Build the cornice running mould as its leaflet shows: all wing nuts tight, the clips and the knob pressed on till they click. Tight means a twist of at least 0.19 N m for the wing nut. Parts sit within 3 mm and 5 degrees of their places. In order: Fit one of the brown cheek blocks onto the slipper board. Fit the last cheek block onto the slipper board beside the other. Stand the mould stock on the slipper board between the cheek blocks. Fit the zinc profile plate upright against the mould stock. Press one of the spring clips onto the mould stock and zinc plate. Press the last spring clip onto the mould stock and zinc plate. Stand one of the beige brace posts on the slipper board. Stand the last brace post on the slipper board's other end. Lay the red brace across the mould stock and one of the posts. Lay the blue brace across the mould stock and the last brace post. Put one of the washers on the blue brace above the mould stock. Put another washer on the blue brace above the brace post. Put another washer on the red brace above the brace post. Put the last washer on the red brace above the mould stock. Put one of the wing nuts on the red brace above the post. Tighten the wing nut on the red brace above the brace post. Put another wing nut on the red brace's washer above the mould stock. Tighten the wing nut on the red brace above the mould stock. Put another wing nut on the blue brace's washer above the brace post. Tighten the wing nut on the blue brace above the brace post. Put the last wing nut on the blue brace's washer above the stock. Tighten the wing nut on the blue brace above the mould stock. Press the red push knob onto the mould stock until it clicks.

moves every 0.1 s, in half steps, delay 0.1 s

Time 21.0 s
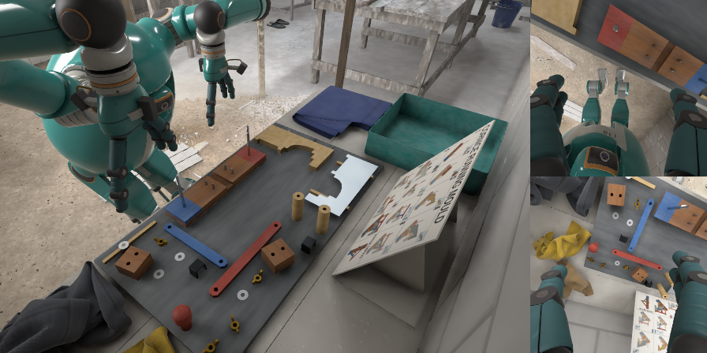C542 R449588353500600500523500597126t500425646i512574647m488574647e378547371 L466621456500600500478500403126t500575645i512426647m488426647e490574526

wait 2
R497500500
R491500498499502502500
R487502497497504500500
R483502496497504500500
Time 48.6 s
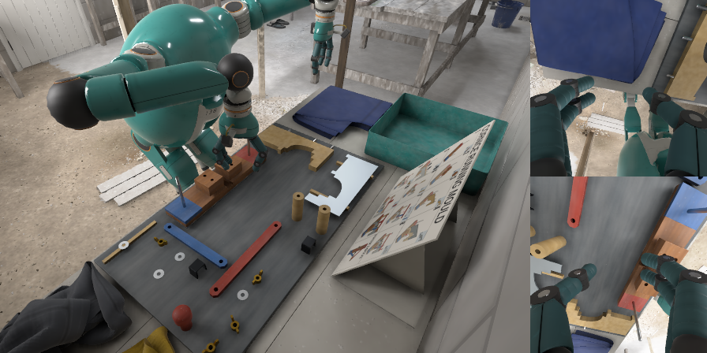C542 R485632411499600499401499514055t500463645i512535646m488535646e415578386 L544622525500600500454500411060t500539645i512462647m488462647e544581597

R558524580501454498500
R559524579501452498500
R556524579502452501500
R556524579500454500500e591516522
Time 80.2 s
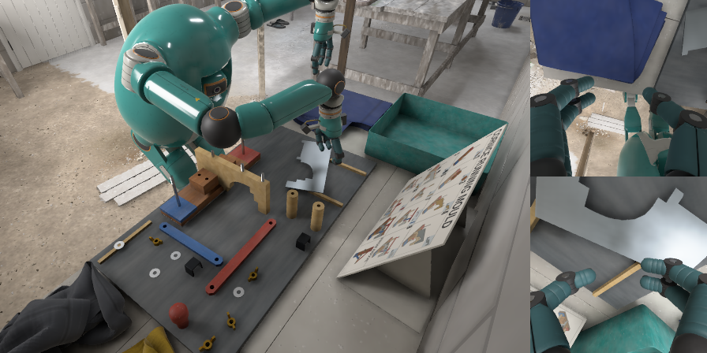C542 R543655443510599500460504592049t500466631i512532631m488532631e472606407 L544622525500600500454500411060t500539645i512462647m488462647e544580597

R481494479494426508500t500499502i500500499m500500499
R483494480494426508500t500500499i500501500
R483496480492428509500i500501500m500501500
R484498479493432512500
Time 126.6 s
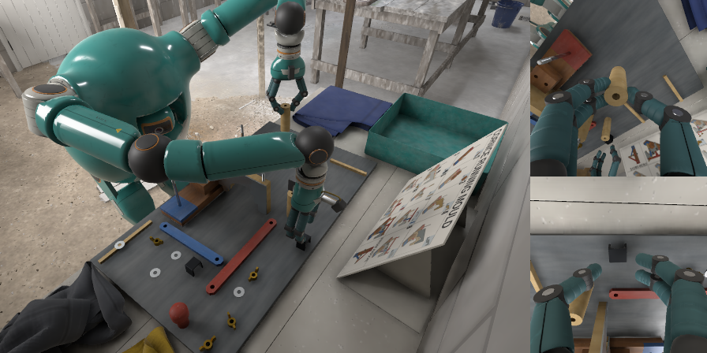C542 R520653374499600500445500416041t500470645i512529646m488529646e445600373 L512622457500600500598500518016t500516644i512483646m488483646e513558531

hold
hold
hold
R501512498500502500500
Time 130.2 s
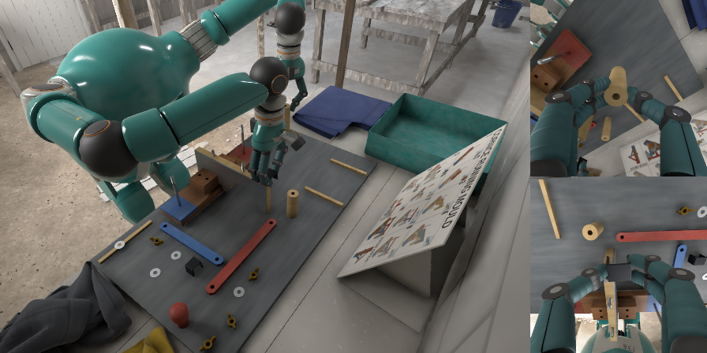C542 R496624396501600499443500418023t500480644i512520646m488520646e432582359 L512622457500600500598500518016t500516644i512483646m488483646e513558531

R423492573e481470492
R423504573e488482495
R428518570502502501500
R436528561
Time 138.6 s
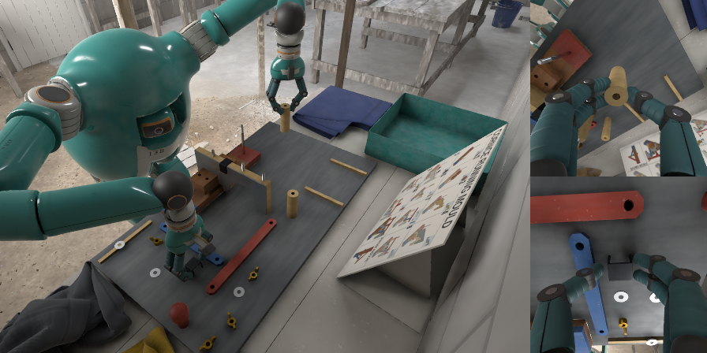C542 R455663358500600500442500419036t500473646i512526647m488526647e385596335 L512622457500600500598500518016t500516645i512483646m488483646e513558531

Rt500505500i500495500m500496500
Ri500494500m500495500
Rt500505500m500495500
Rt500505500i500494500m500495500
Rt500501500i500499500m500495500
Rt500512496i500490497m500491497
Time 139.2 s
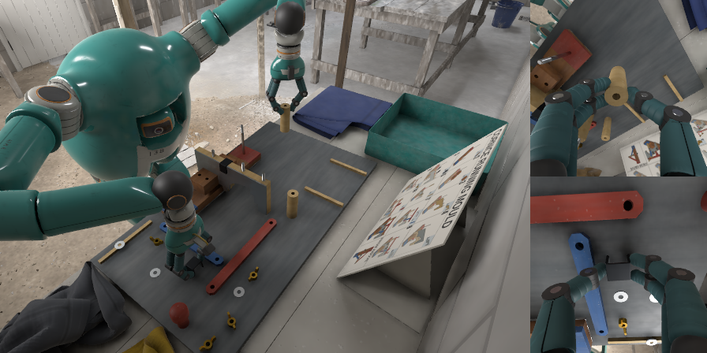C542 R455663358500600500442500419026t500478646i512521647m488521647e385596335 L512622457500600500598500518016t500516645i512483646m488483646e513558531

Rt500523490i500482493m500483494
Rt500527487i500479491m500480492
Rt500525488i500481492m500482492
Rt500524489i500480492m500481492
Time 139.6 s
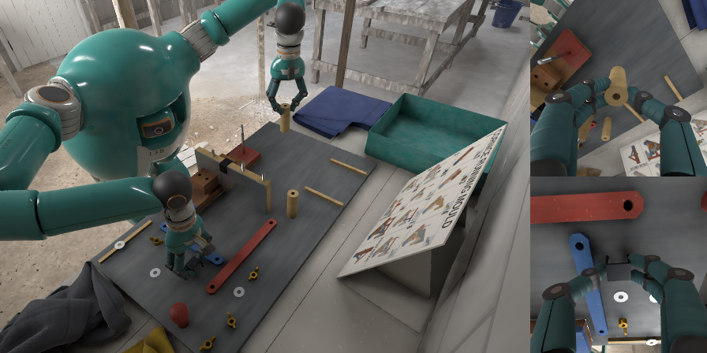C542 R455663358500600500442500419023t500480645i512520647m488520647e385596335 L512622457500600500598500518016t500516645i512483646m488483646e513558531

Rm500481493
Rt500525489
Ri500479492m500480493
R500496500
R499480502
R499460507
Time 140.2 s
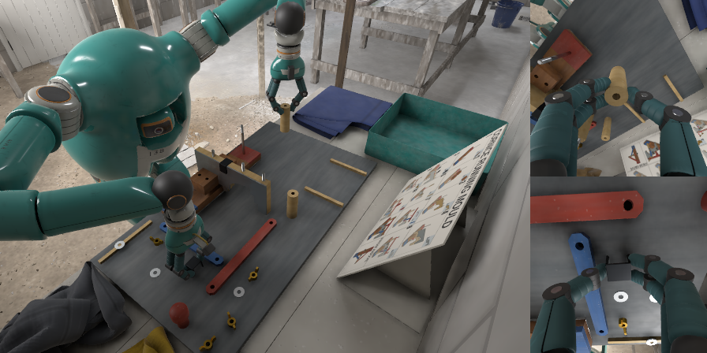C542 R455662358500600500442500419023t500480645i512520647m488520646e385595335 L512622457500600500598500518016t500516645i512483646m488483646e513558531

R499448536
R498444564
R497446584e529474506
R495448593e539472509
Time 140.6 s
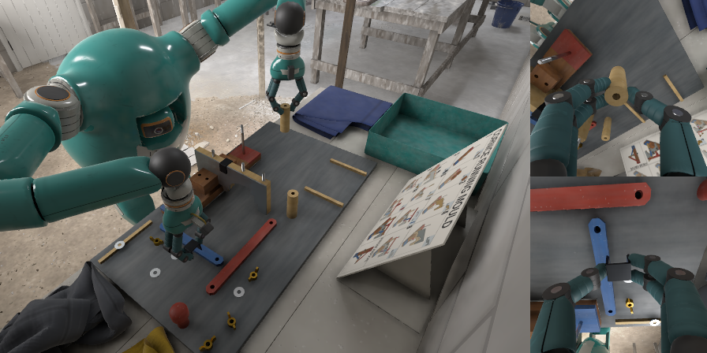C542 R455651367500600500442500419023t500480645i512520647m488520646e388590336 L512622457500600500598500518016t500516645i512483646m488483646e513558531

R495450595
R497450597t500524490i500480493m500481493
R497448597
R495450595
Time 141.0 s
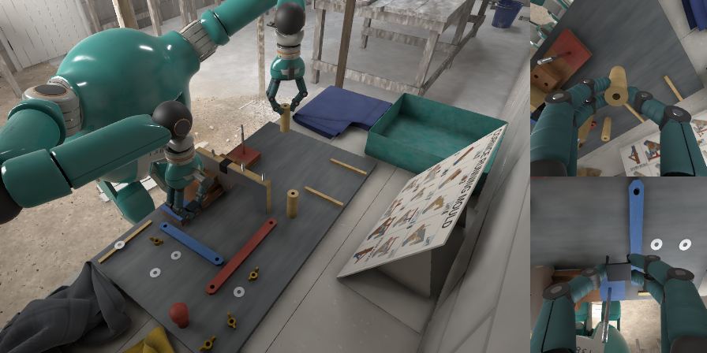C542 R454640388500600500442500419023t500480645i512520647m488520646e400585339 L512622457500600500598500518016t500516645i512483646m488483646e513558531

R496456598
R496460601e572464542
R495466603
R495472603t500523490i500481493
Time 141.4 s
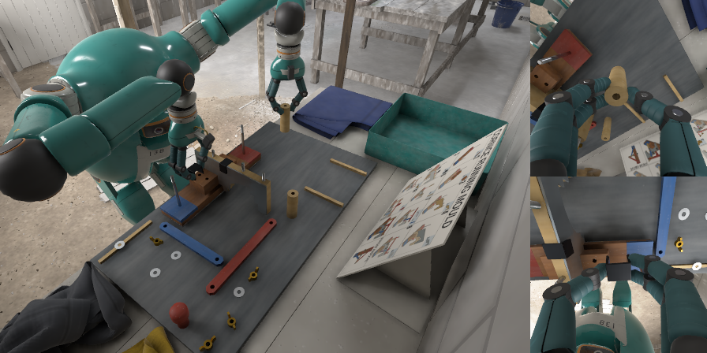C542 R453631410500600500442500419023t500480645i512520647m488520646e417578348 L512622457500600500598500518016t500516645i512483646m488483646e513558531

R496484601
R495496593
R497514566
R499526536
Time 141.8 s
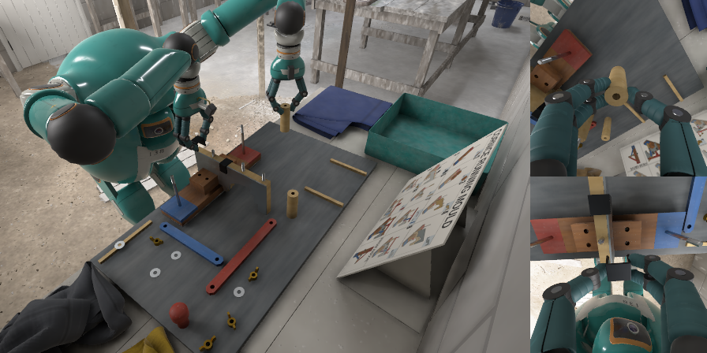C542 R452628431500600499442499419023t500480645i512520647m488520646e431574361 L512622457500600500598500518016t500516645i512483646m488483646e513558531

R498518514
R499506504
hold
hold
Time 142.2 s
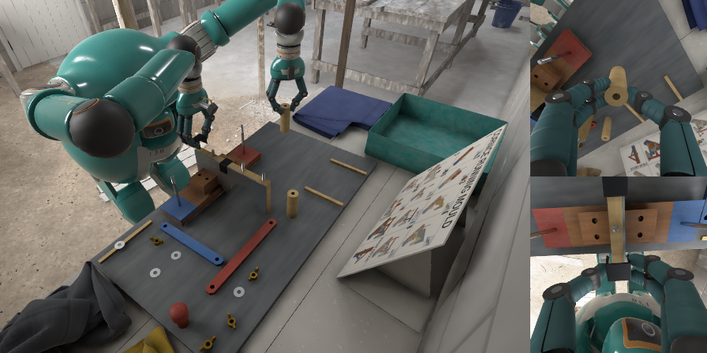C542 R452631434500600500442500419023t500480645i512520647m488520646e433575362 L512622457500600500598500518016t500516645i512483646m488483646e513558531

R500508497500504500500
R500518497500506500500
R500516497500504500500
R500510500
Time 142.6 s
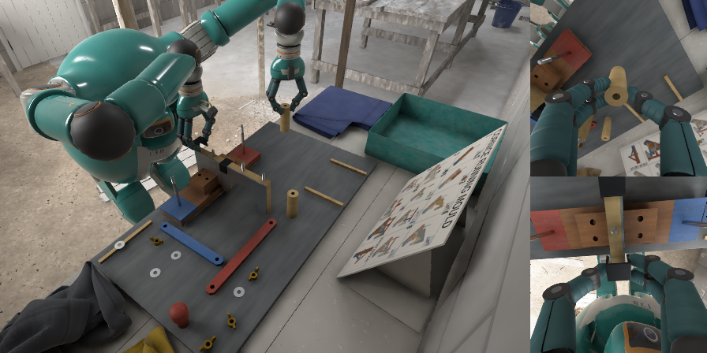C542 R452634434500600500439500421023t500480645i512520647m488520646e433577362 L512622457500600500598500518016t500516645i512483646m488483646e513558531

R500506500
R500508500
R500512500
R500516500
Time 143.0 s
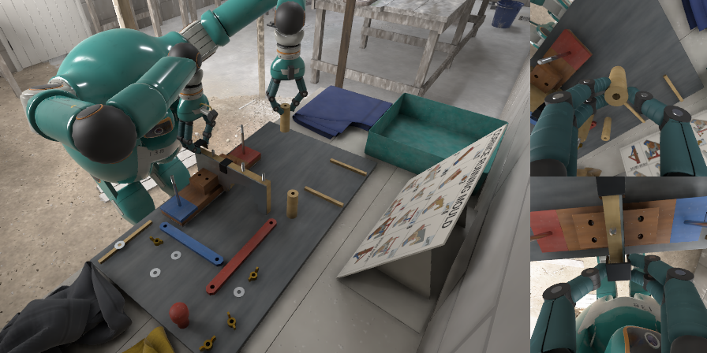C542 R452636434500600500439500421023t500480645i512520647m488520646e433578361 L512622457500600500598500518016t500516645i512483646m488483646e513558531

R500518500
R500518500
R500516500
R500514500e500500500
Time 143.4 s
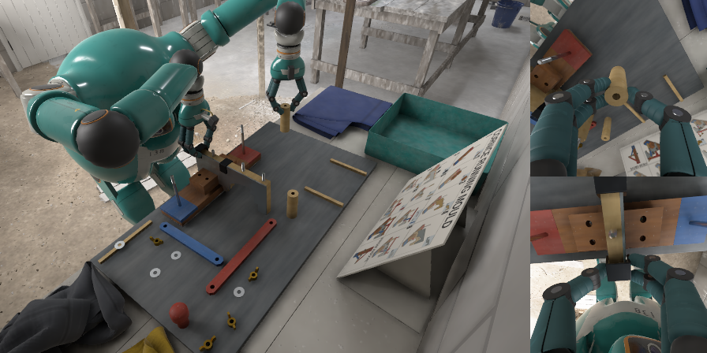C542 R452640434500600500439500421023t500480645i512520647m488520646e434580361 L512622457500600500598500518016t500516645i512483646m488483646e513558531

R500508500
hold
hold
R500500500
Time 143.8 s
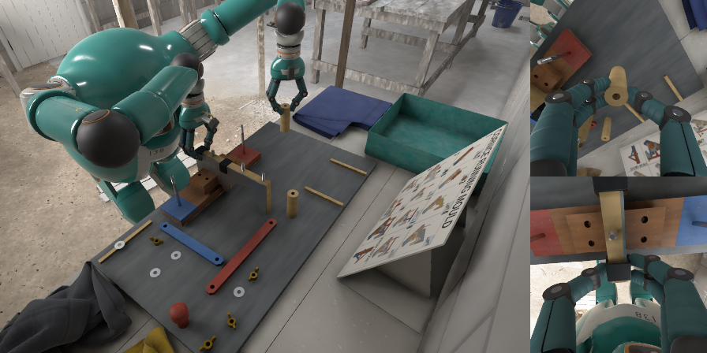C542 R452641434500600500439500421023t500480645i512520647m488520646e434580361 L512622457500600500598500518016t500516645i512483646m488483646e513558531

hold
R500504500
R500510500
R500512500
R500514500
R498518499
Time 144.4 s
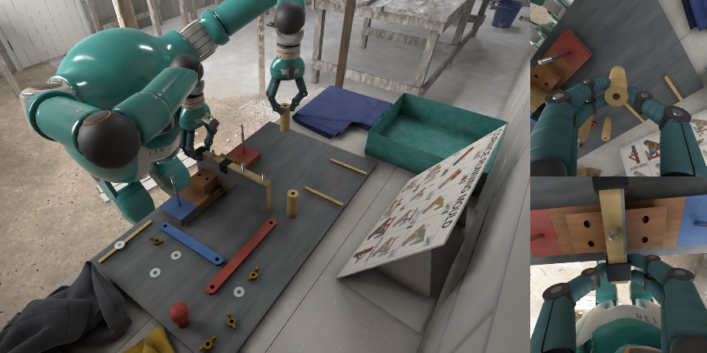C542 R452642434500600500439500421023t500480645i512520647m488520646e434581361 L512622457500600500598500518016t500516645i512483646m488483646e513558531

R498520499
R501520498
Rt500525489i500480493
hold
Rt500526488i500478492m500479492
hold
R500522497
hold
R500524497t500527487i500477491m500478492
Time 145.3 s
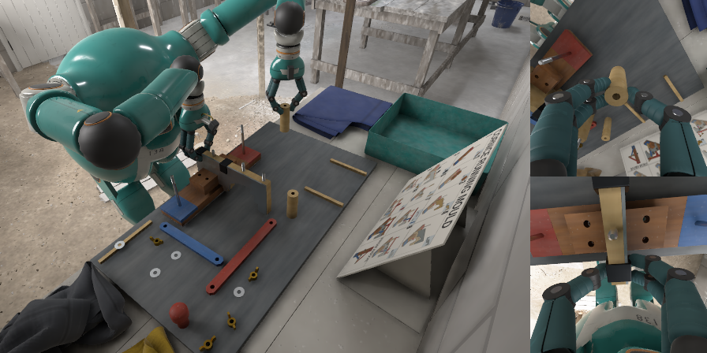C542 R452643434500600500439500421023t500480644i512520646m488520646e434581361 L512622457500600500598500518016t500516645i512483646m488483646e513558531

Rt500528487
Rm500477492
Rt500529485i500476490m500476491
R500520497i500475490
R500512497t500530485
R500504497t500523490i500481494m500481494
R501502498t500508497i500493498m500493498
Rt500499500i500501500m500501500
Rt500498500i500502500m500502500
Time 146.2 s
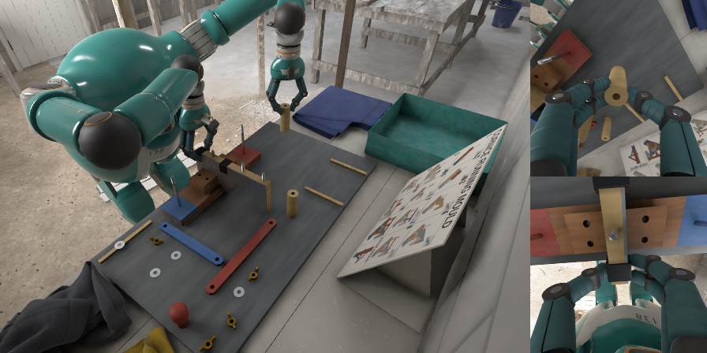C542 R452642434500600500439500421025t500479645i512521646m488521646e434581361 L512622457500600500598500518016t500516645i512483646m488483646e513558531

Rt500498500i500503500m500503500
Rt500497500i500504500m500504500
Rt500494500i500506500m500505500
Rt500494500
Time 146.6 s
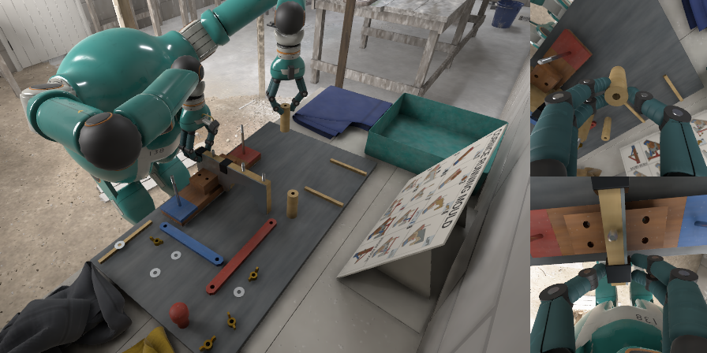C542 R452643434500600500439500421031t500476645i512524646m488524646e434581361 L512622457500600500598500518016t500516645i512483646m488483646e513558531

Rm500503500
Rt500498500
Rt500499501
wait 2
R498480499 L498480499
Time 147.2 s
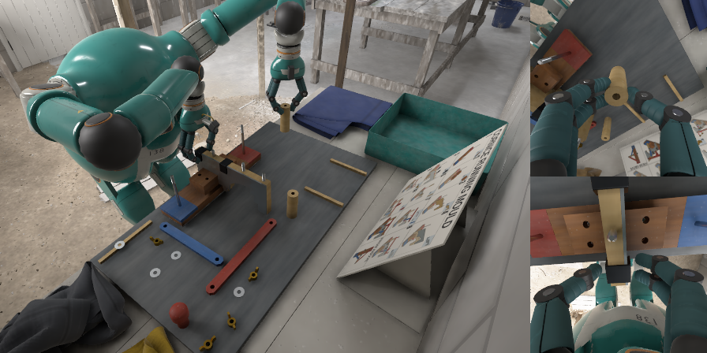C542 R452643434500600500439500421041t500470645i512528646m488528646e434581361 L512622457500600500598500518016t500516645i512483646m488483646e513558531

R498460496 L492462494e501500496
R495446478 L468464476500504500500
R492442457 L444478455500508500500
R486450430 L428486439501508498500
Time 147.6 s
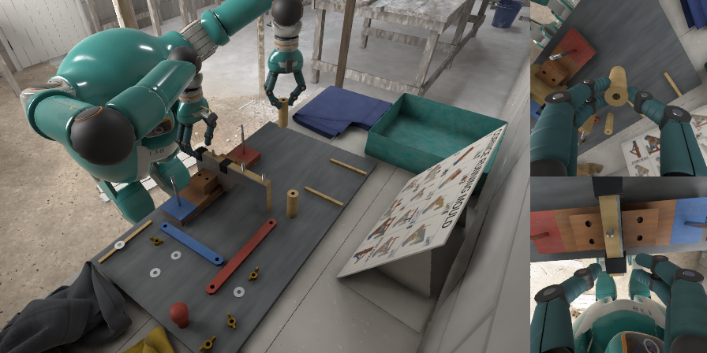C542 R451634430500600500439500421041t500470646i512528646m488528646e429576358 L508616453500600500599500516016t500517645i512483646m488483646e513555526

R483462412 L419492435502508501500
R481472405 L418496433500508500500
R481478405e403500447 L418498436500508500500e491484411
R482486404e401502456 L418496436500510500500e488488412
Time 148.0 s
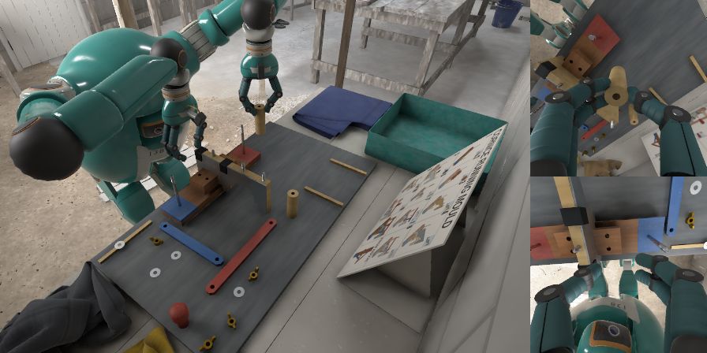C542 R447626412500600500439500421041t500470646i512528646m488528646e409575345 L490614439501600500600499509016t500517645i512483646m488483646e512550507

R480490402 L419496435499510502500e478484411
R479494401 L419496432499508502500
R479498401 L418496433500508500500
R482500401 L419498435500510500500
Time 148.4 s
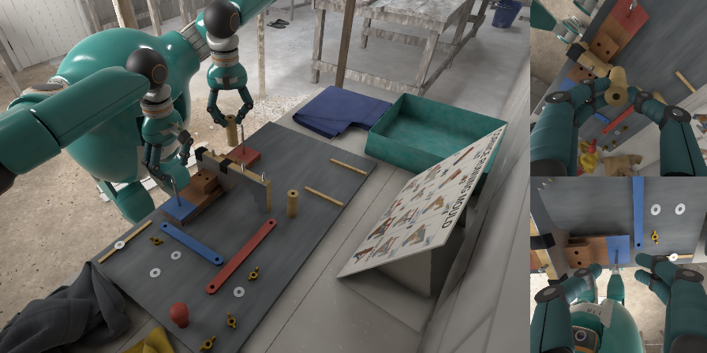C542 R442624390500600500439500421041t500470646i512528646m488528646e387577338 L472613424500600500600500502016t500517645i512483646m488483646e505547487

R482500401 L419496435499510502500
R480500402 L419496435499510502500
R480500402 L419496435498508499500
R481500408 L422498437498508499500
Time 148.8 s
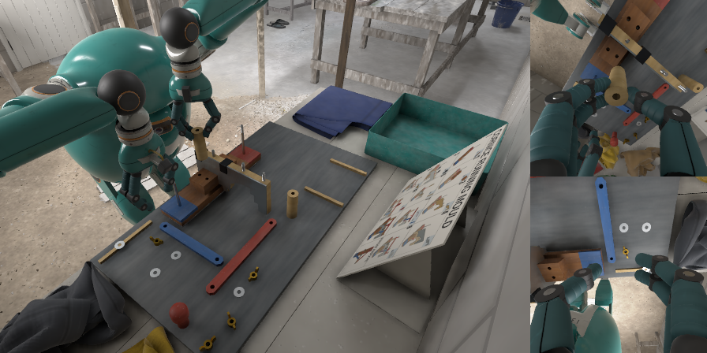C542 R438623368500600500439500421041t500470646i512528646m488528646e370579337 L454612410500600500600500495016t500517645i512483646m488483646e493546469

R481500416 L428500442500508500500e450518432
R487504434 L450508457499506502500e469526447
R492506454 L471518476499504502500i500514495m500512496
R497504476 L489514491
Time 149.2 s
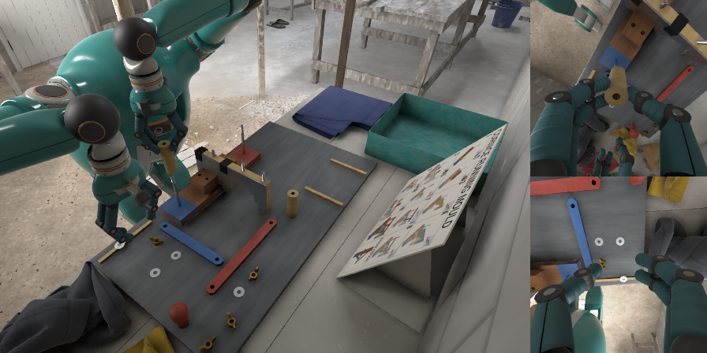C542 R435624352500600500439500421041t500470646i512528646m488528646e363580338 L440613399500600500600500490016t500517645i512483646m488483646e485550457

hold
hold
hold
R500500500 L507502511497500500500
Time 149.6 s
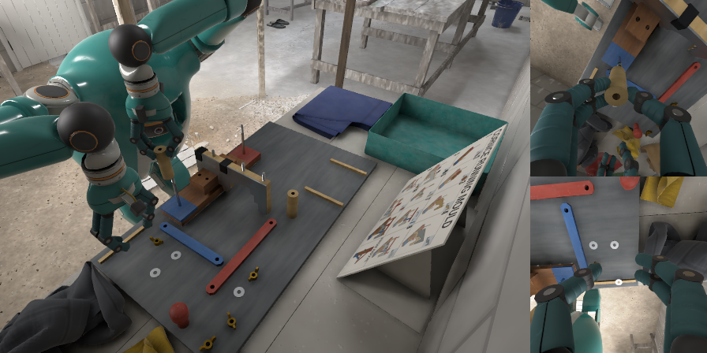C542 R434624350500600500439500421041t500470646i512528646m488528646e362580338 L439614398500600500599500490016t500516645i512483646m488483646e485550457

L509504521496500502500
L507504516497500503500
L503504505
L500508500
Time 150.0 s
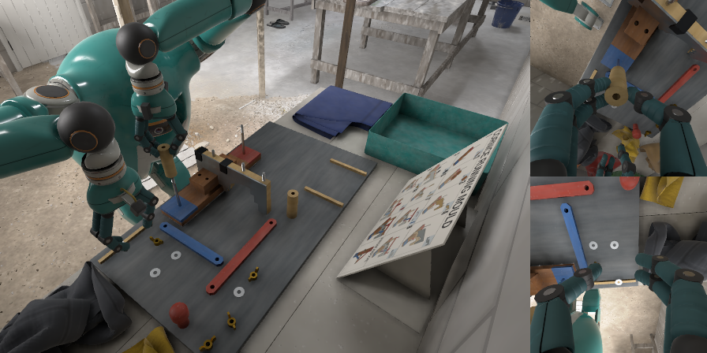C542 R434624350500600500439500421041t500470646i512528646m488528646e362580338 L441615401498600498599501490016t500516645i512483646m488483646e488550460

L498510499
L500512500
L502512501
L500508500
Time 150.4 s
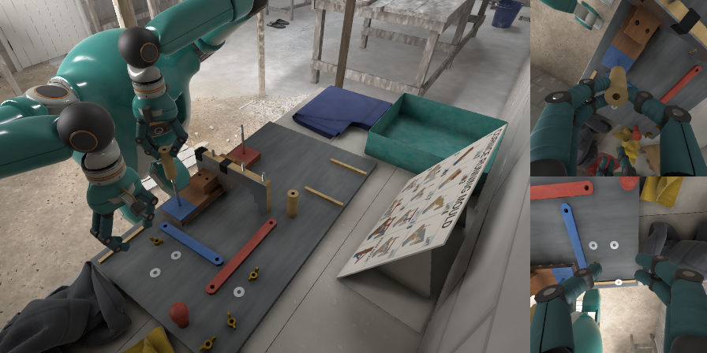C542 R434624350500600500439500421041t500470646i512528646m488528646e362580338 L441617401498600498599501489016t500516645i512483646m488483646e489551459

hold
hold
hold
L500516500
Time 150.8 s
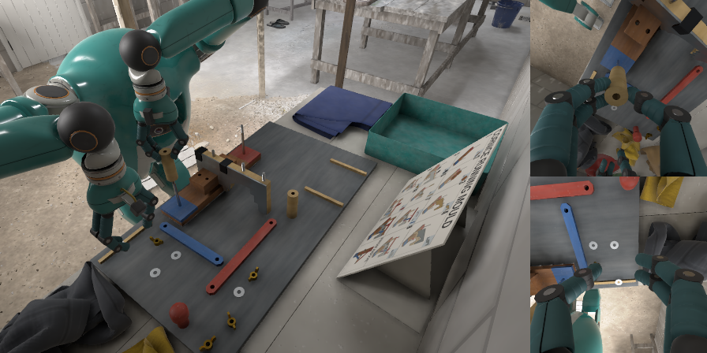C542 R434624350500600500439500421041t500470646i512528646m488528646e362580338 L441618401498600498599501489016t500516645i512483646m488483646e488551459

L500534500
L502544501
L502548501
L500550500
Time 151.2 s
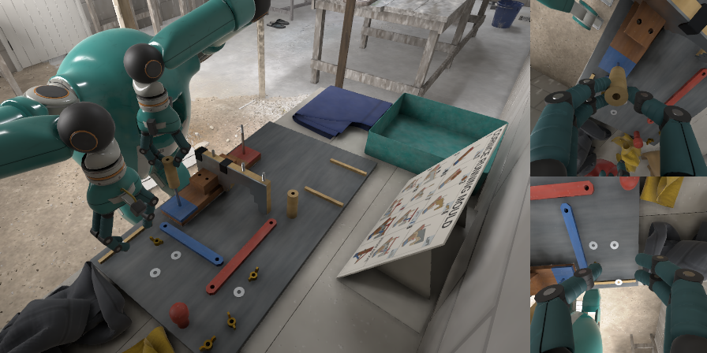C542 R434624350500600500439500421041t500470646i512528646m488528646e362580338 L441627401498600498599501490016t500516645i512483646m488483646e490554457

L500552500
L502550501
L502546501
L502540501
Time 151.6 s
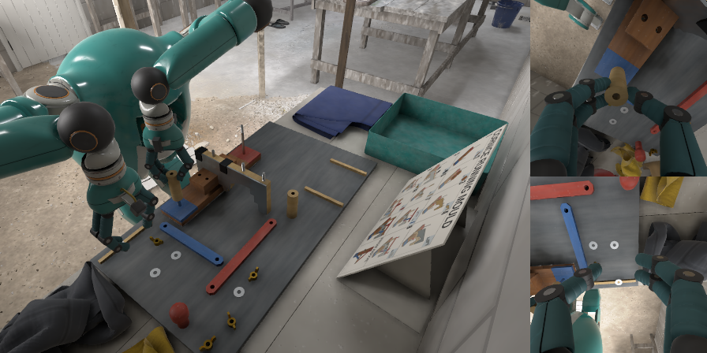C542 R434624350500600500439500421041t500470646i512528646m488528646e362580338 L441638401498600498599502489016t500516645i512483646m488483646e491559454

L502534501
L502524501
L502514501
Li500513495
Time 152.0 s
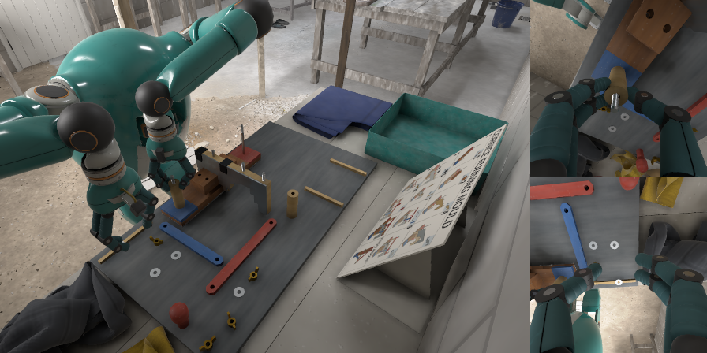C542 R434624350500600500439500421041t500470646i512528646m488528646e362580338 L441643401498600498599502489016t500516645i512483646m488483646e491561453

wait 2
Lt500492497i500507498m500506498
Lt500501500i500501500m500501500
Lt500502500i500499500m500499500
Lt500503500i500497500m500497500
Lt500503500i500496500m500496500
Lt500508500i500492500m500492500
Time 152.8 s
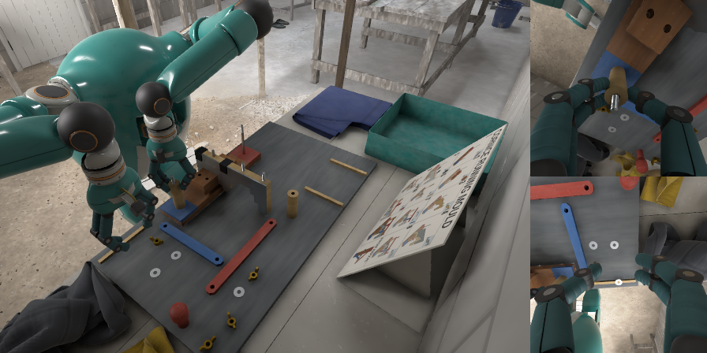C542 R434624350500600500439500421041t500470646i512528646m488528646e362580338 L441643401498600498599501489022t500519645i512480646m488480646e491561453

Lt500508500i500492500m500492500
Li500495500m500494500
Lm500498500
hold
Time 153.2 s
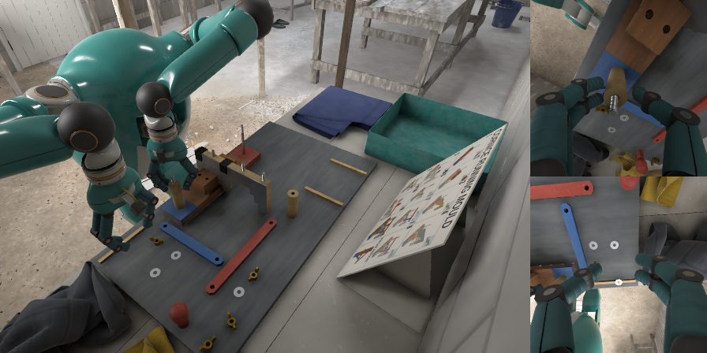C542 R434624350500600500439500421041t500470646i512528646m488528646e362580338 L441643401498600498599501489037t500527645i512473646m488472647e491561453

hold
hold
R518500510e518498497 L500480500
R536500522500498500500e541496495 L503458503
R555502534500496500500e565506492 L517440514
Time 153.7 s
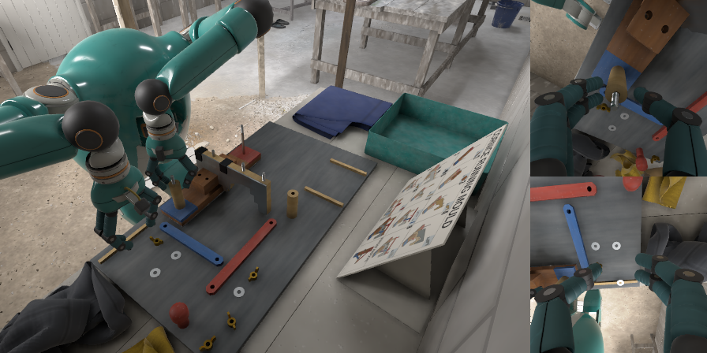C542 R438624352500600500440500420041t500470646i512528646m488528646e366579337 L441639401498600498599501489037t500528645i512473646m488473647e491559454

R569508542500496500500e582510493 L532434530
R581512550500496500500 L552444547
R586512554500494500500 L568464560
R586514554500494500500 L575480566
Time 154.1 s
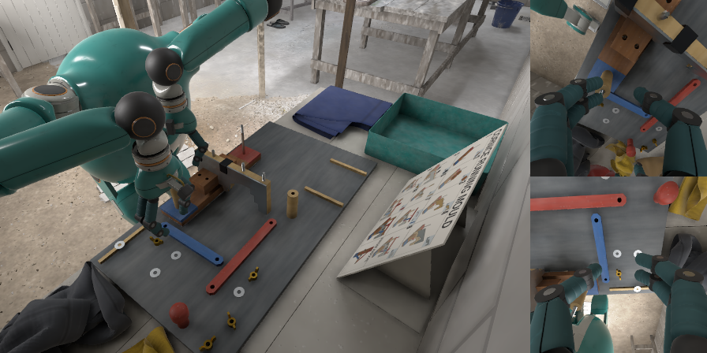C542 R455626362499600500443500418041t500470646i512528646m488528646e387582337 L452627410499600498599501489037t500528645i512473646m488473647e500554468

R587514552500494497500 L578490569503500500500
R587514552500494497500 L578494569
R586514554500494500500 L577494570e542504593
R586514554500494500500 L577494570e534504596
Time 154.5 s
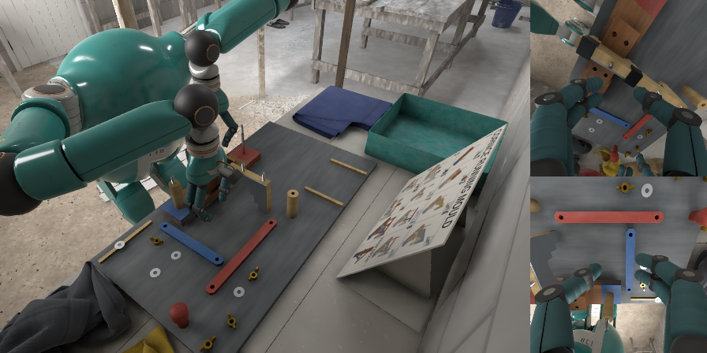C542 R474629374499600500447500415041t500470646i512528646m488528646e408585342 L469625426499600498599501489037t500528645i512473646m488473647e511554488

R587512552498494499500 L577494567
R587512552500494497500 L577494567
R586514554501494498500 L577492567
R586514554500496500500 L578494569
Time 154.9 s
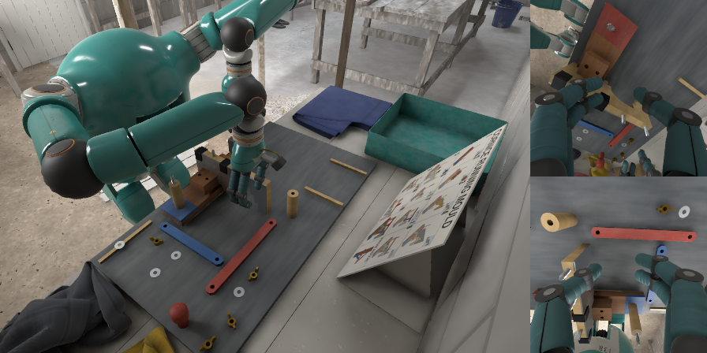C542 R493632385499600500450500413041t500470646i512528646m488528646e427587354 L487624441499600499599501490037t500528645i512473646m488473647e516558510

R584512552498494499500 L578494566
R579514549500494497500 L578494566e495518590
R570516544500496497500 L578494566e489516585
R548524530 L577492567
